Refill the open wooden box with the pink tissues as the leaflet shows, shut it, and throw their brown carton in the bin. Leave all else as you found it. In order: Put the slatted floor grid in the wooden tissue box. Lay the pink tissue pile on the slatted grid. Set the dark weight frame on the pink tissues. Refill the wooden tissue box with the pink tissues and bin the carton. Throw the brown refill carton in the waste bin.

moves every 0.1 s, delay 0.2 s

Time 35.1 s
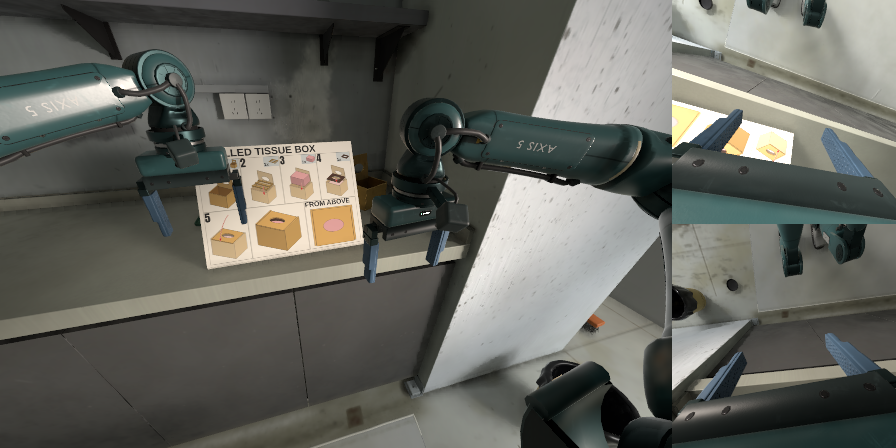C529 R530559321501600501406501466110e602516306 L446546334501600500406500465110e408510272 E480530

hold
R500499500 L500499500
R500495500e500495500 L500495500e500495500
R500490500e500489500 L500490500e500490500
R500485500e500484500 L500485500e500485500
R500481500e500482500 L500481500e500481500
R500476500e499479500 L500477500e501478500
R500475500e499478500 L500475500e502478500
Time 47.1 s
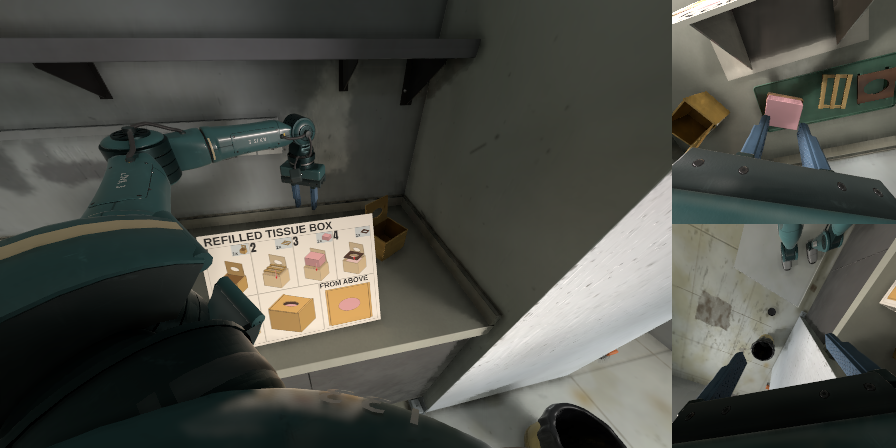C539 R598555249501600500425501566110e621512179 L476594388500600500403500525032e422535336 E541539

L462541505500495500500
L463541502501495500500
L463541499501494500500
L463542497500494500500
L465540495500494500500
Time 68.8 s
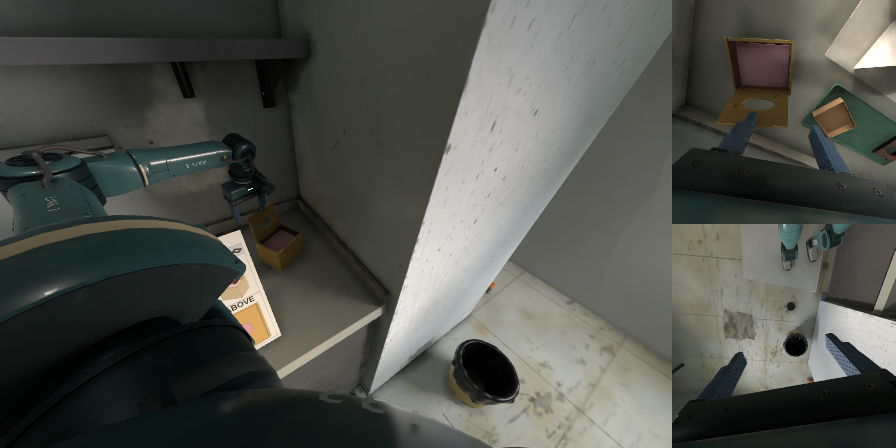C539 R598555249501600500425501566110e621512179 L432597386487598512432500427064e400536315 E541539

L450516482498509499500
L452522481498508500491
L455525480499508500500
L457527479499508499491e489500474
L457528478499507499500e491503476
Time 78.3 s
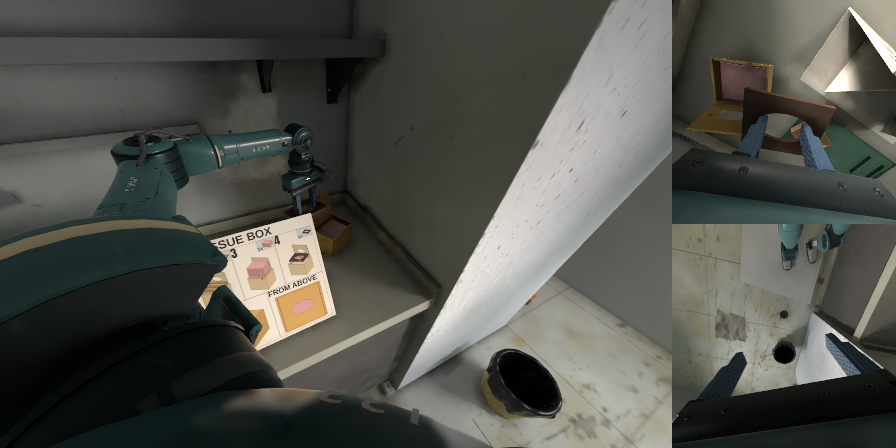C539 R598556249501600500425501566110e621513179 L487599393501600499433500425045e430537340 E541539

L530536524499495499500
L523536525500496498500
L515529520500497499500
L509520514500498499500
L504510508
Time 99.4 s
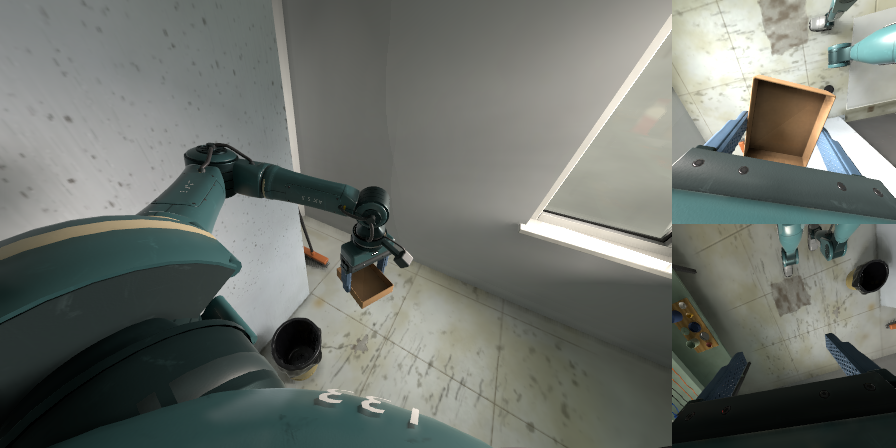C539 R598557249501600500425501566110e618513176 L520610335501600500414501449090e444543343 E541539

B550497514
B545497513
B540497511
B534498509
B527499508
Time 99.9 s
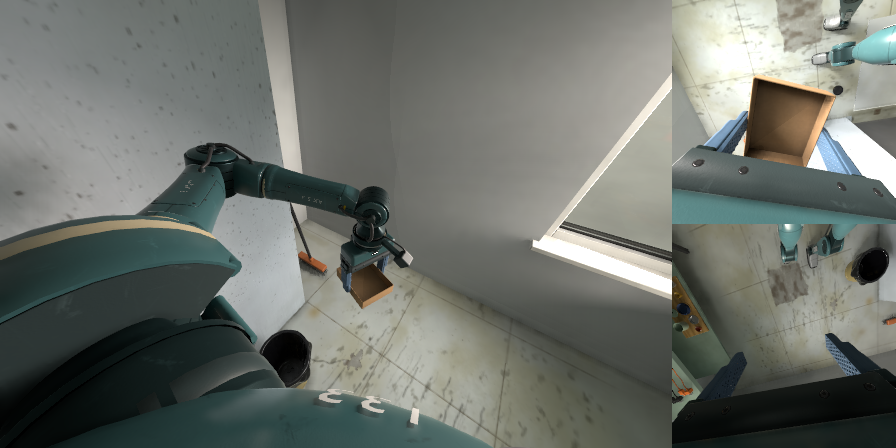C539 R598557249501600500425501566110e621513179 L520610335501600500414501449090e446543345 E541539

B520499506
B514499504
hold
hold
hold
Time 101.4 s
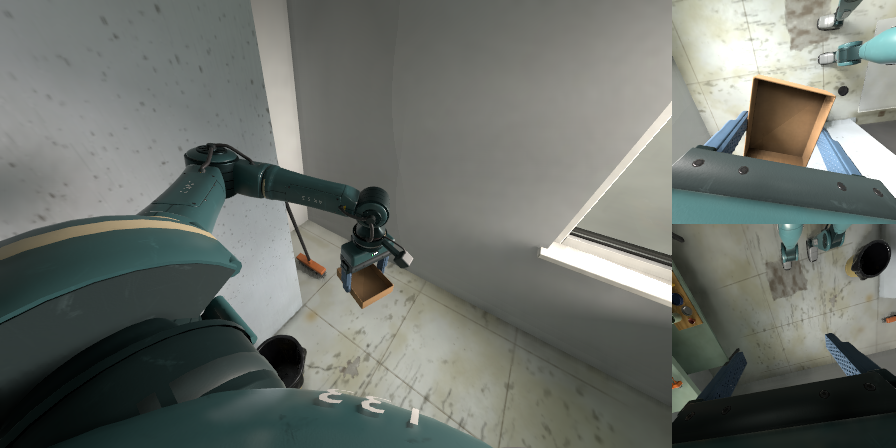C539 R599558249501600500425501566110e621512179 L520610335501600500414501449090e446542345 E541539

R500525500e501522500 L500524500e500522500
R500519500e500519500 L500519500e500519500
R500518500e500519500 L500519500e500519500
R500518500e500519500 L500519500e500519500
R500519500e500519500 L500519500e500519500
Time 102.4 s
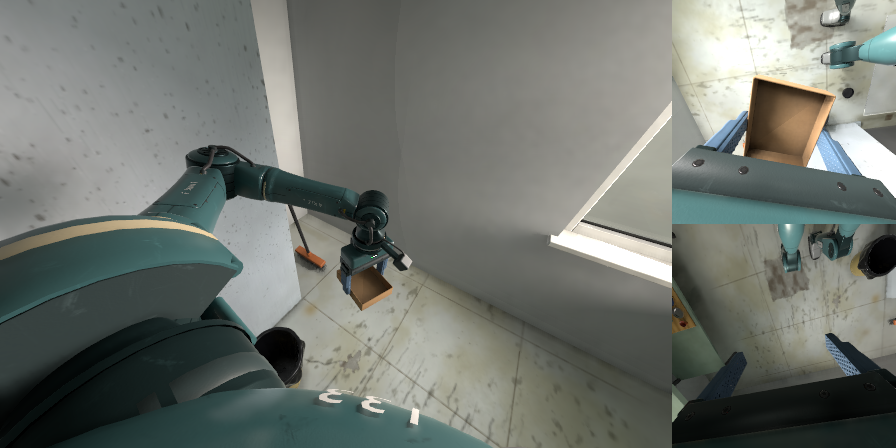C539 R599559249501600500425501566110e621513179 L520612335501600500414501448090e446543345 E541539

R500519500e500520500 L500520500e500520500
R500520500e500520500 L500520500e500520500
R500520500e500520500 L500520500e500520500
R500520500e500520500 L500519500e500520500
R500519500e500520500 L500519500e500519500
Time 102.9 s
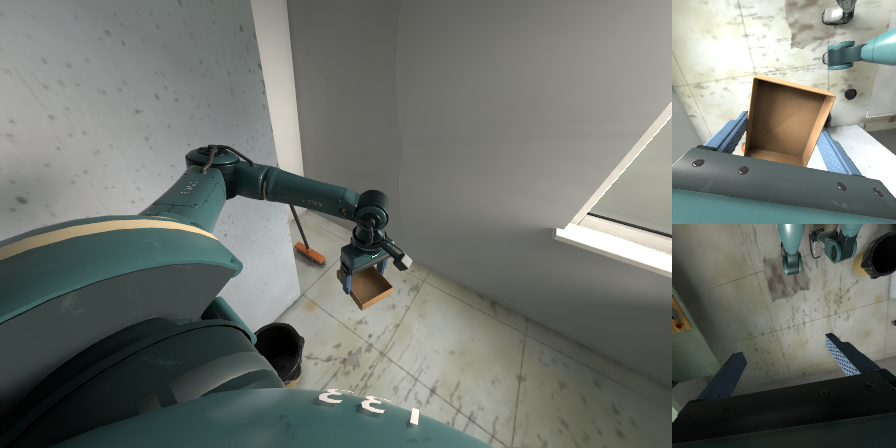C539 R599559249501600500425501566110e621514179 L520612335501600500414501449090e446544345 E541539

R500519500e500520500 L500519500e500519500
R500520500e500520500 L500520500e500520500
R500521500e500520500 L500521500e500521500
R500521500e500520500 L500521500e500521500
R500519500e500520500 L500519500e500519500
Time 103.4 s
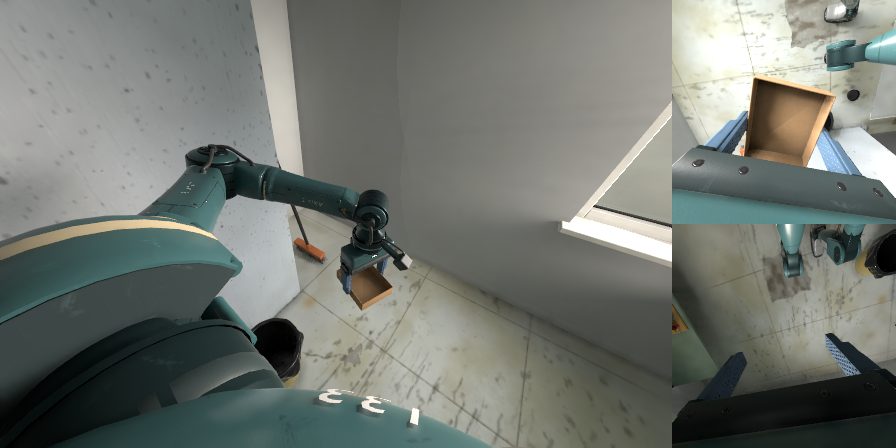C539 R599559249501600500425501566110e621513179 L520612335501600500414501448090e446542345 E541539

R500517500e500519500 L500517500e500518500
R500514500e499517500 L500514500e500517500
R500509500e499512500 L500509500e500513500
R500504500 L500504500
hold
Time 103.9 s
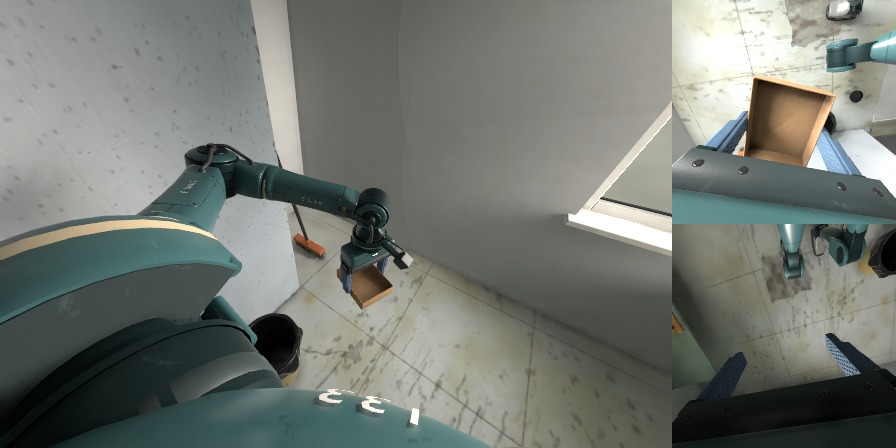C539 R599557249501600500425501566110e621513179 L520609335501600500414501448090e446542345 E541539

hold
hold
hold
L490506502
L479513504
L468520506
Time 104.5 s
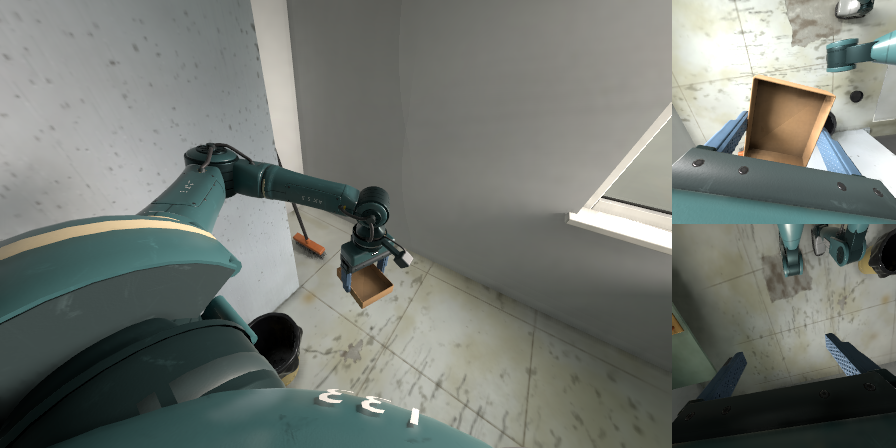C539 R598557249501600500425501566110e621513179 L519610335501600500414501449090e444543345 E541539

L462524508
L457526509
L455526509
L455527509
L455527509
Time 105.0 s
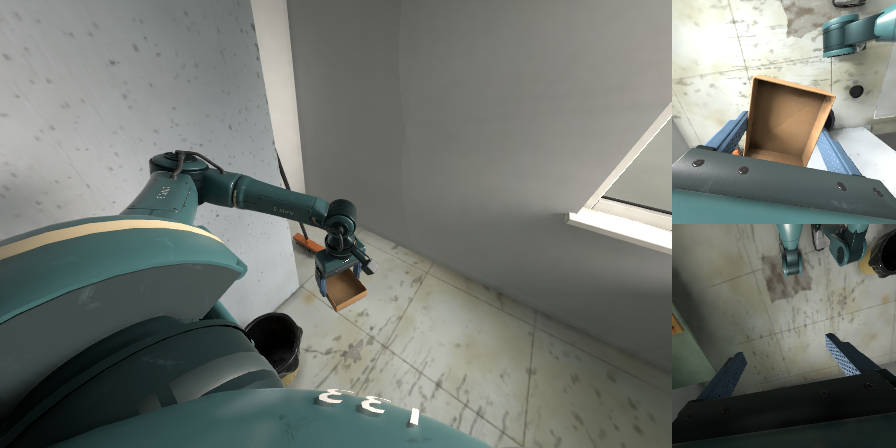C539 R599557249501600500425501566110e621513179 L500621339501600500414501448090e426544338 E541539

L455527509
L454527509
L455527509
L455527509
L455528509
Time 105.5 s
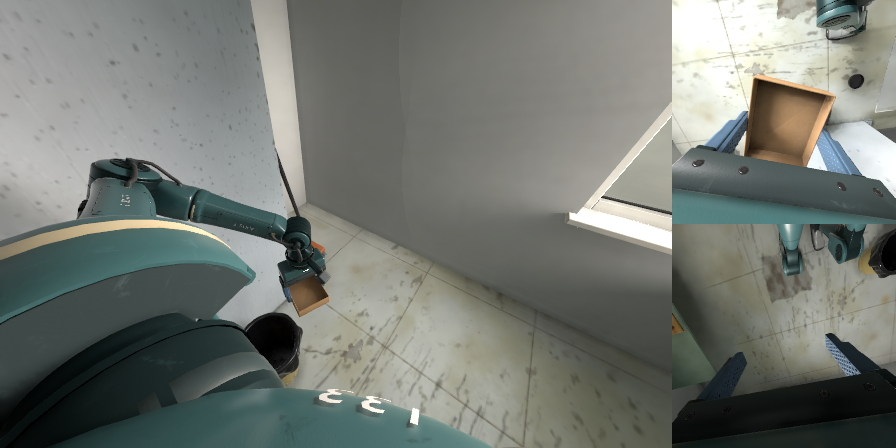C539 R599557249501600500425501566110e621513179 L474638344501600500414501448090e412543328 E541539

L456529509
L458531508
L459533508
L462536507
L466539507
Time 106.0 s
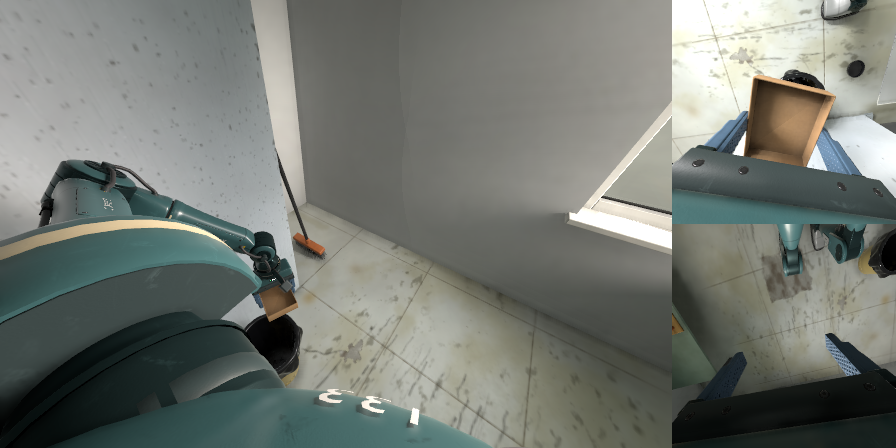C539 R599557249501600500425501566110e621513179 L453652348501600500414501448090e408542324 E541539

L471543506
L475546505e522523515
L482548504
L489549505
L493552501500501501500
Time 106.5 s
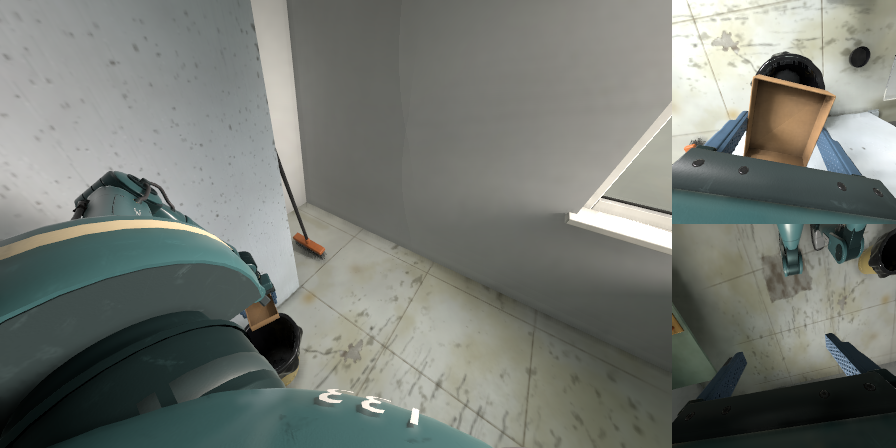C539 R599557249501600500425501566110e621513179 L437675352501600500414501448090e417553330 E541539

L498552501
L500551501
L500547501
L499536500
L499525499500500500520
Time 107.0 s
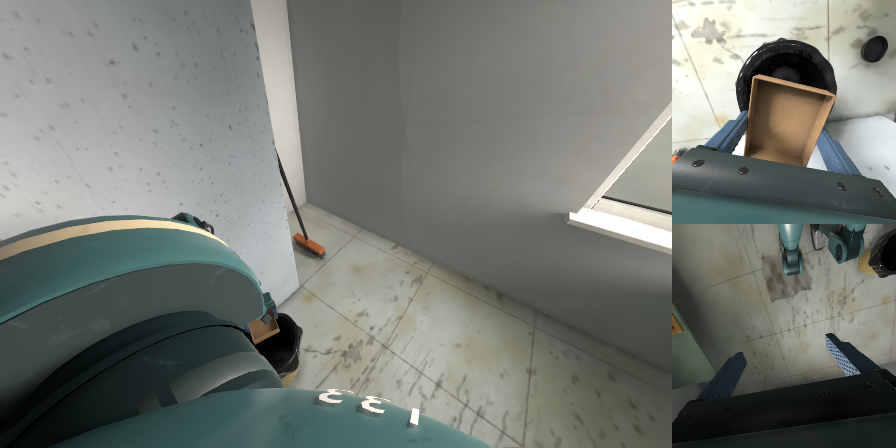C539 R599557249501600500425501566110e621513179 L435702352501600500414501449090e430579326 E541539

L499512500
L500504500
hold
hold
hold
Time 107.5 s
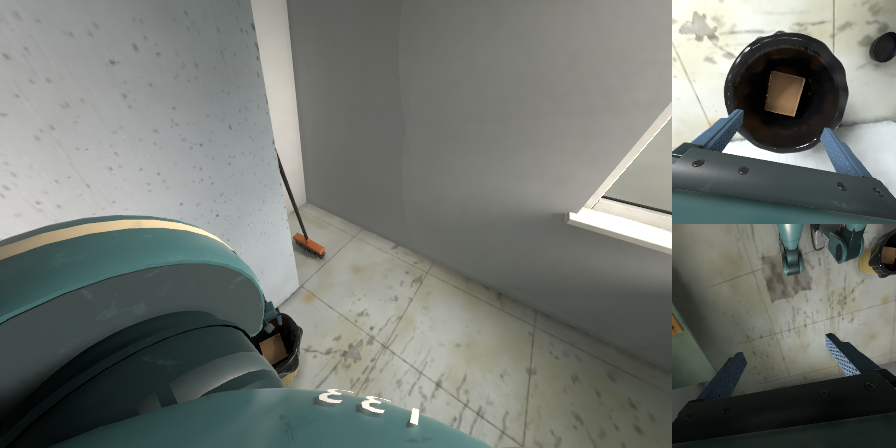C539 R599557249501600500425501566110e621513179 L435711352501600500414501449110e434588321 E541539

hold
L501490500
L502479498
L502467497
L503460494500500500500
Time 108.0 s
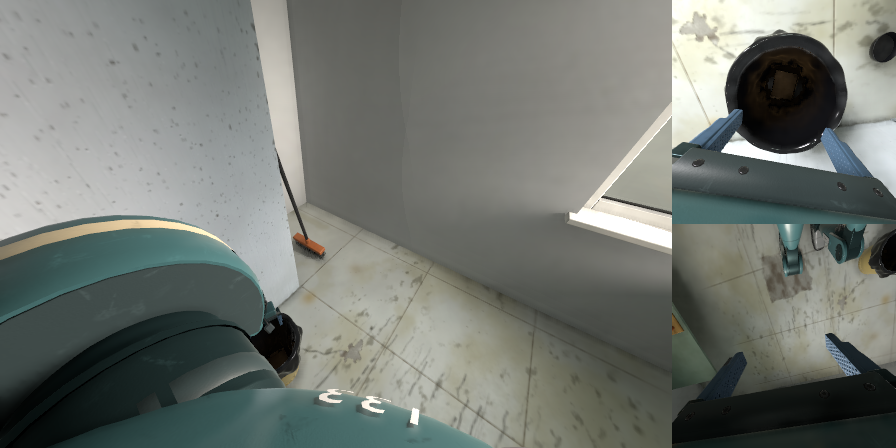C539 R599557249501600500425501566110e621513179 L435707352501600500414501449110e431582324 E541539

L502454492
L503452490
L504452491
L504453492499499500500
L504455493
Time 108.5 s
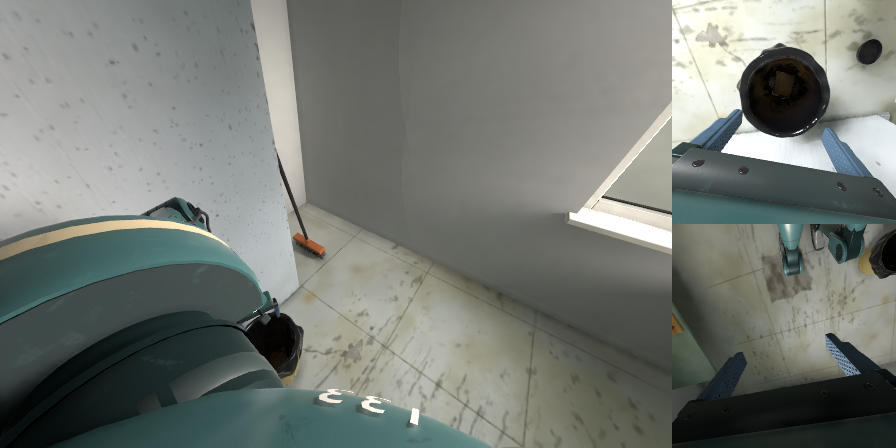C539 R598557249501600500425501566110e621513179 L437686349501600500414501449110e421556332 E541539

L504459494
L503469497
L501479498500500500500
L501490500
L500497500
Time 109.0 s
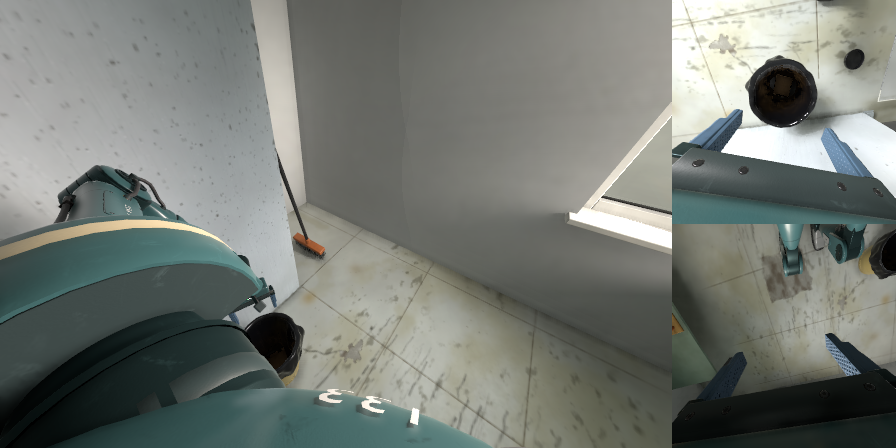C539 R599557249501600500425501566110e621513179 L438665345501600500414501448110e408543325 E541539

hold
hold
hold
hold
L499500500
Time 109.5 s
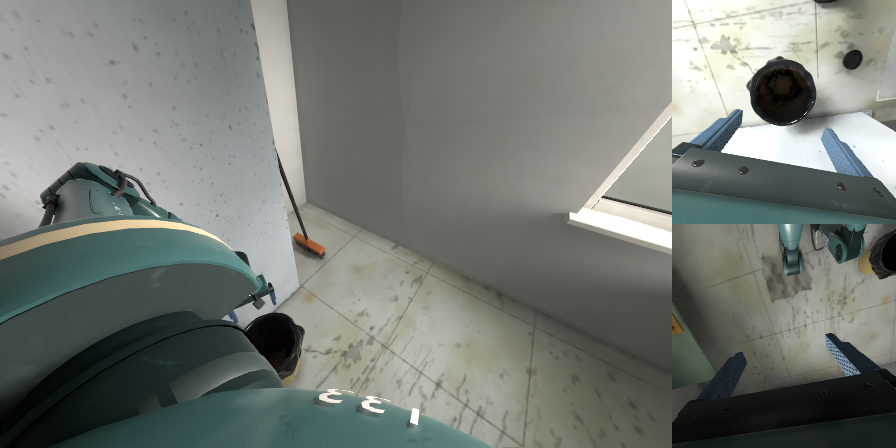C539 R599557249501600500425501566110e621513179 L438664345501600500414501448110e408543324 E541539

hold
hold
hold
hold
hold
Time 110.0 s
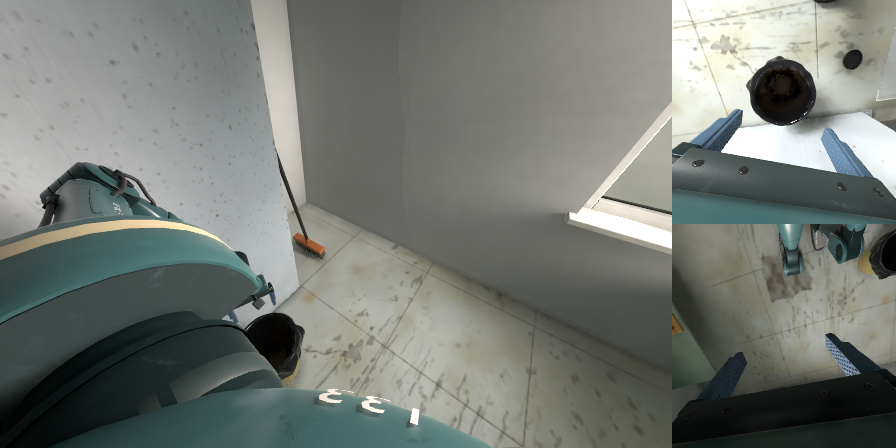C539 R599557249501600500425501566110e621513179 L438664345501600500414501448110e408543324 E541539

done
